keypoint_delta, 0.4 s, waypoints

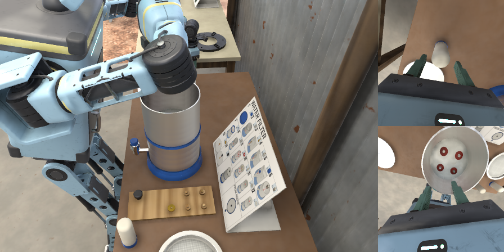R -107 522 828, -1 100 0, 50 0 -87, 50. L 4 825 1309, 0 100 1, 35 1 -94, 68. Base. Camera 962, -1 69 72, 100 1 0

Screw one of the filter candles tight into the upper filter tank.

R500500500 L500535500500500501500499501
